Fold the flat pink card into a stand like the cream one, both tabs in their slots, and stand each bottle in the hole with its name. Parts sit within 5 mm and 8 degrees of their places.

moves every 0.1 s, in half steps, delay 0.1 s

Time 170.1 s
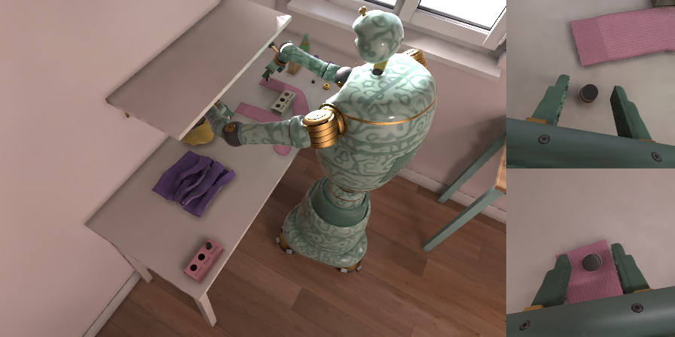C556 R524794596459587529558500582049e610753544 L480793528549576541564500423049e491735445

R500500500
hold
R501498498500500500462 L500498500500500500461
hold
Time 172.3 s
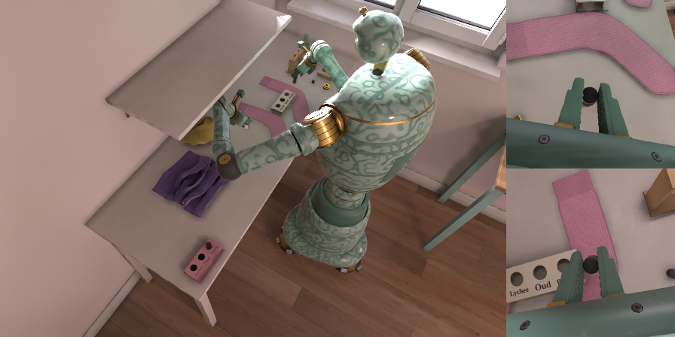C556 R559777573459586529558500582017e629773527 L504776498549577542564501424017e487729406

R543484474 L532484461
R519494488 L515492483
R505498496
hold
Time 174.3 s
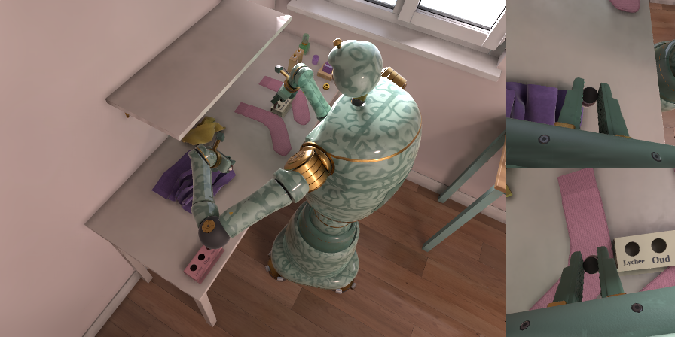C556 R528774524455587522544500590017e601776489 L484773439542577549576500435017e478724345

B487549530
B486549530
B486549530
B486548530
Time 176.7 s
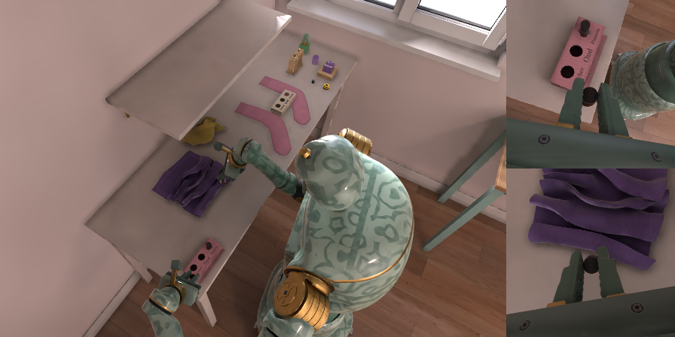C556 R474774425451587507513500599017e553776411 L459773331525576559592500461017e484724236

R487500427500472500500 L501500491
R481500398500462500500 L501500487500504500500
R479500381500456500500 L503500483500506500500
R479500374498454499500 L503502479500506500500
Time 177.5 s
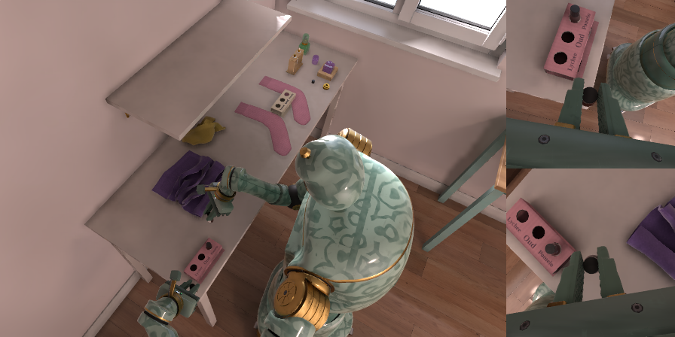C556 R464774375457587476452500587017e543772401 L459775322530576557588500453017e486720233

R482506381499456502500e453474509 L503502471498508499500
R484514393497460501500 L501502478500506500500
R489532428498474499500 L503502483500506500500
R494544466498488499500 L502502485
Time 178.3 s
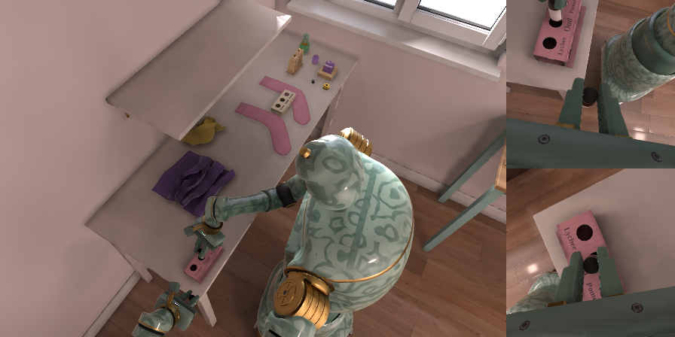C556 R459785351465587464428500570017e537768401 L460776315534576555585500448017e488718231

hold
hold
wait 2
R500502500
R498506499
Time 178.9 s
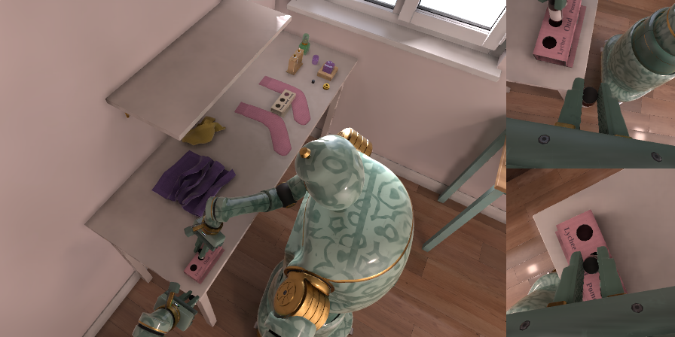C556 R459785351465587464428500570017e537768401 L460776315534576555585500448017e488718231

R497508498
R497508498
R497508498
R498508499
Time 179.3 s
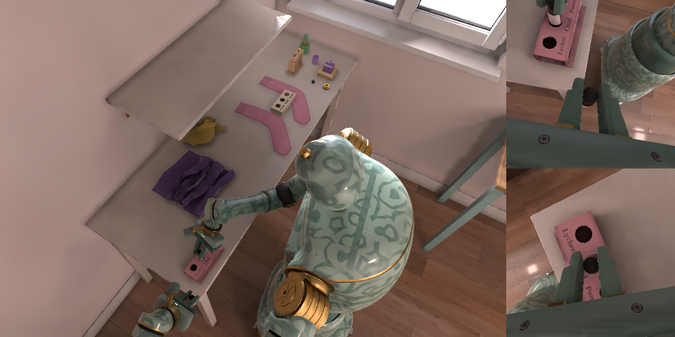C556 R458787351465587464428500570017e537768401 L460776315534576555585500448017e488718231

R498510499
R500510500
R500498500
hold
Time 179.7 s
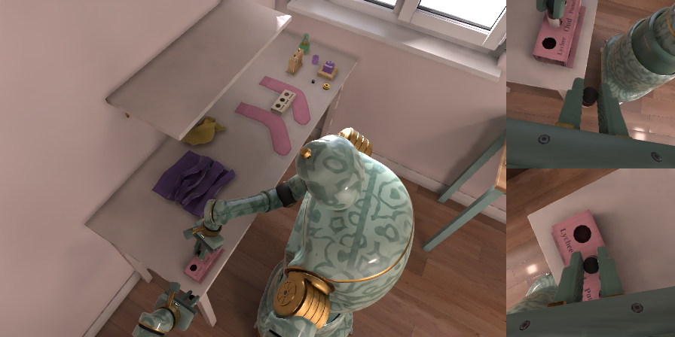C556 R458788351465587464428500570017e537768401 L460776315534576555585500448017e488718231

hold
hold
hold
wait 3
R503500502
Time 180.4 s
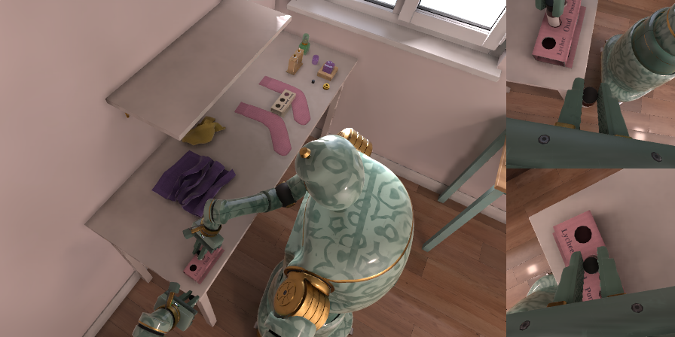C556 R458787351465587464428500570017e536768401 L460776315534576555585500448017e488718231

R503502502
R502506501
R500510500
R500510500
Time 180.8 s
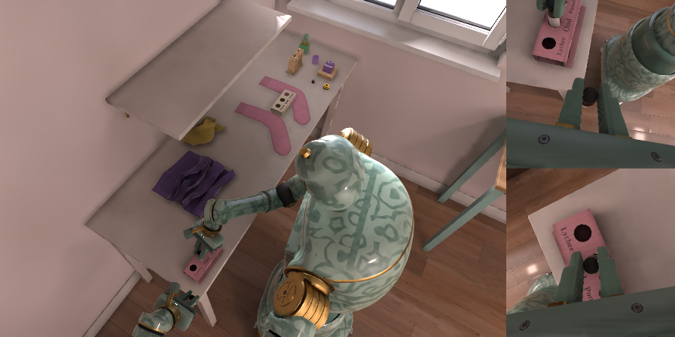C556 R458789351465587464428500570017e537768402 L460776315534576555585500448017e488718231

R500510500
R502510501
R502508501
R500508500
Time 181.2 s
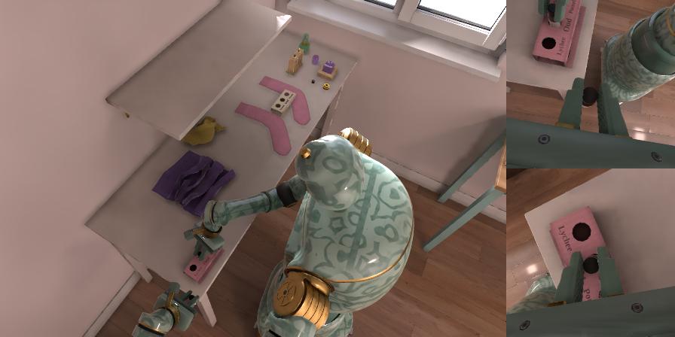C556 R458791351465587464428500570017e538768402 L460776315534576555585500448017e488718231

R500510500
R502510501
R502508501
R500508500500500500516
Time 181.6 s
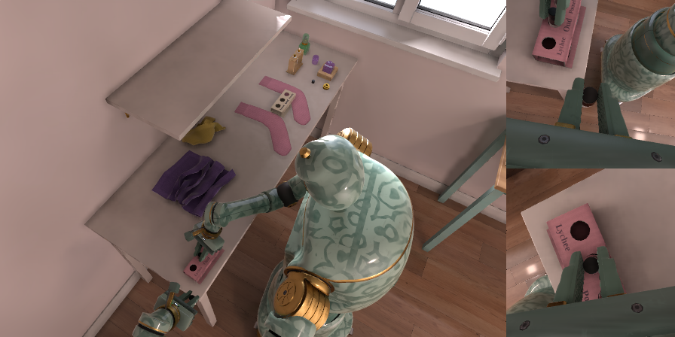C556 R458793351465587464428500570017e538769402 L460776315534576555585500448017e488718231

hold
hold
hold
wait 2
R503490502
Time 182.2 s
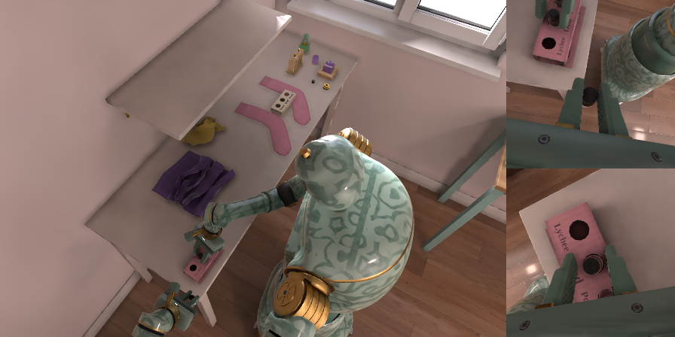C556 R458794351465587464428500570033e538769402 L460776315534576555585500448017e488718231

R507476504500500500504 L501498503
R515458511500502500500 L498500515
R525444517500504500515 L494502531
R549456527500514500500 L487504557
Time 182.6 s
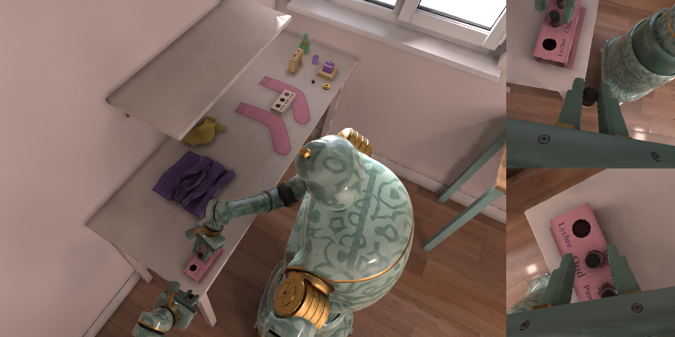C556 R460787352464586465429500571049e539769403 L459776317534576555585500448017e486720233

R573476533500524500514 L480506581
R586488539500528500500 L478508598
R587492537501530498510 L477512602
R580494533501528498500 L487522578
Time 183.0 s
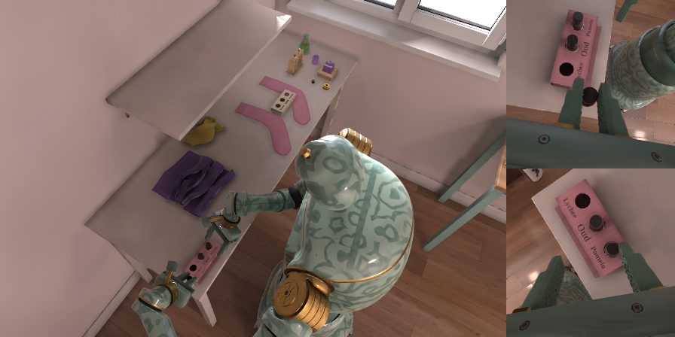C556 R474782359459586470440500580064e550775403 L456777333535576555585499447017e479729243

R571494530501524498503 L496532546
R551496520501516498500 L499530522
R530500513501510498500 L500520507
R515502506 L502510501
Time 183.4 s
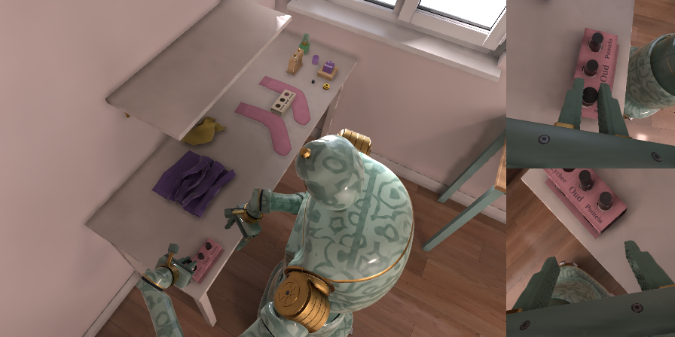C556 R489781365455587478456500590077e566779401 L454784345534576555585499448017e474736254

hold
R502500501500500500500
hold
hold
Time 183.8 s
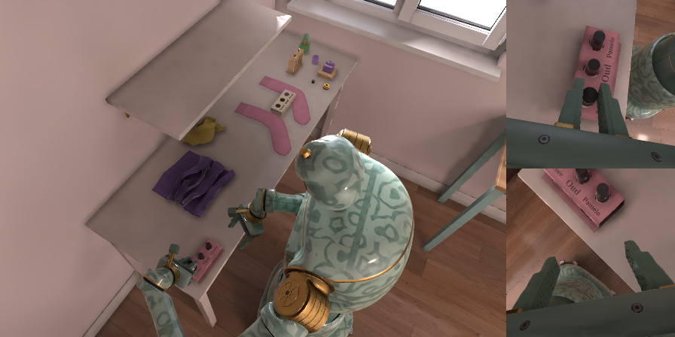C556 R491781365455587479457500590077e566779401 L454784345534577555585500448017e474736254

hold
L502502501
L502506504
L504508505
L502508504
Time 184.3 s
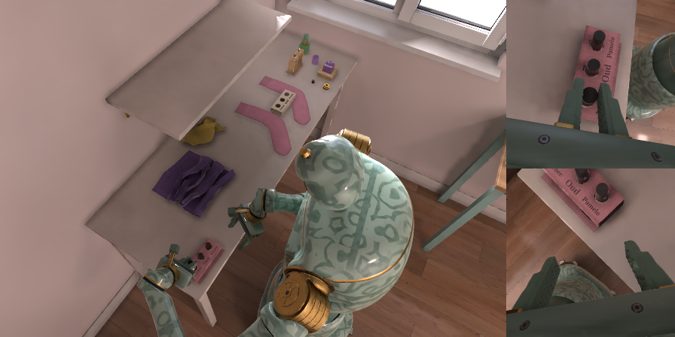C556 R491781366455587479457500590077e566779401 L455785346534577555585500448017e474737254

L503508502
L502508501
L500510500
L500512500
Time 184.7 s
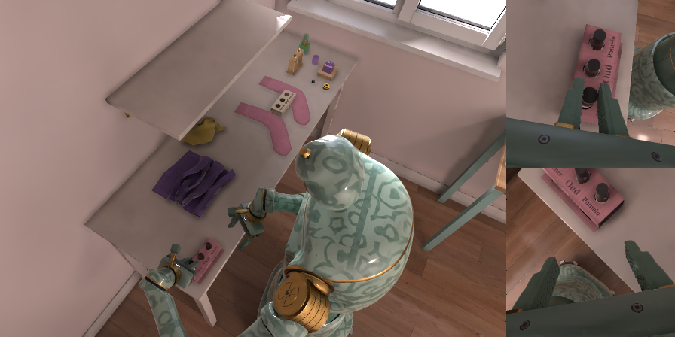C556 R491781365455587479457500590077e566779401 L455787346534577555585500448017e475737254

L502508501
L502508501
L500510500
L500510500
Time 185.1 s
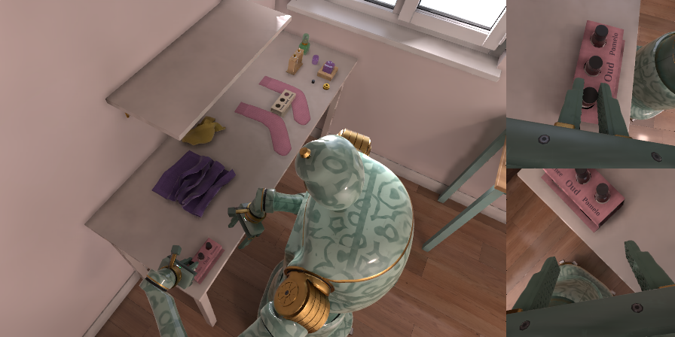C556 R491781366455587479457500590077e566779401 L455790346534577555585500448017e475739255

L501508498
L501508498
L500510500
L502508501500500500516
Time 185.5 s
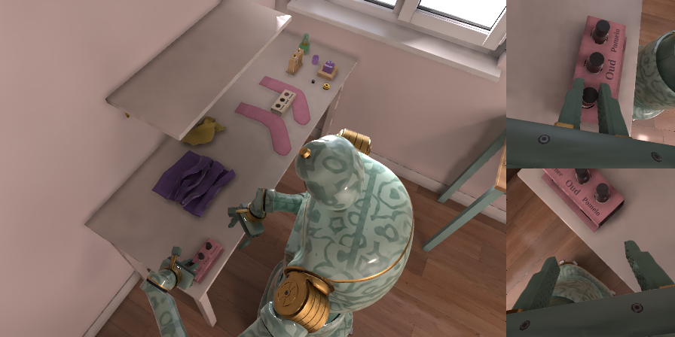C556 R491781366455587479457500590077e566779401 L455792346534577555585500448017e475739255

L502504501
hold
hold
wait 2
L499484495
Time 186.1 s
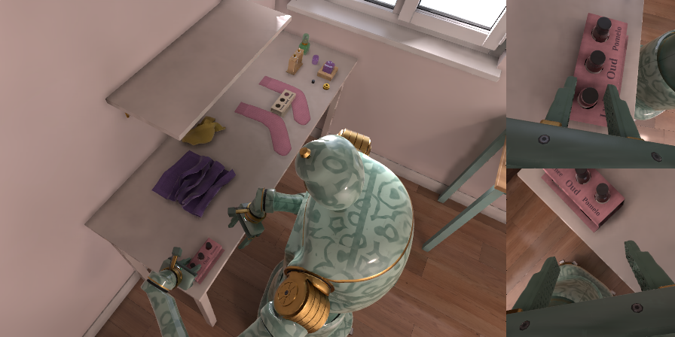C556 R491781366455587479457500590077e566779401 L455793346534576555585499448033e475740255

L493466489500500500505
L487440479
L485418470500500500513
L481410466
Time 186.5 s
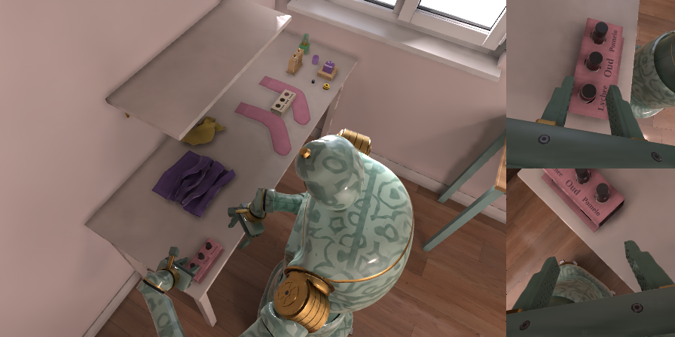C556 R491781366455587479457500590077e566779401 L453786344534577555585500448038e475736253

L480416463500500500503
L482436471
L489460482
L495480493
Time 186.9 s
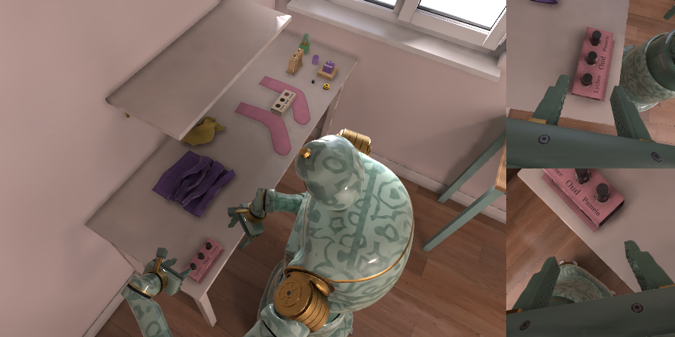C556 R491781365455587479457500590077e566779401 L449768336533577555585500448049e474727248

hold
hold
L502500501
hold
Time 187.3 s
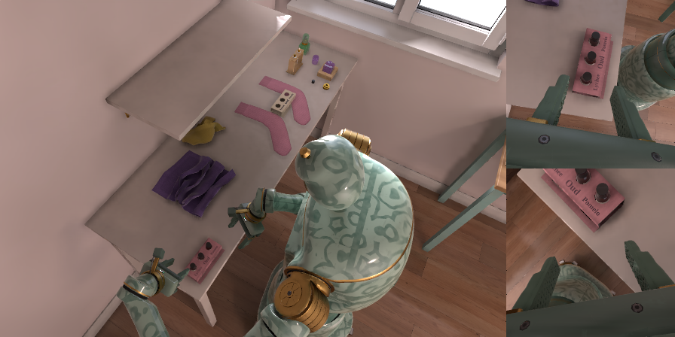C556 R491781366455587479457500590077e566779401 L448766335534577555585500448049e474726247

hold
hold
hold
hold
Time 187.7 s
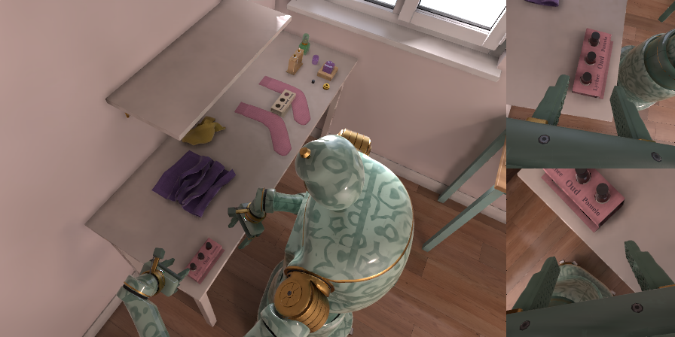C556 R491781366455587479457500590077e566779401 L448766335534577555585500448049e474726247

hold
hold
hold
hold
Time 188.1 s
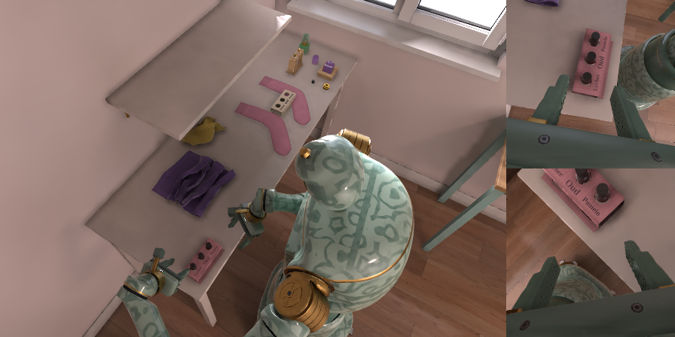C556 R491781366455587479457500590077e566779401 L448766335534577555585500448049e474726247

done
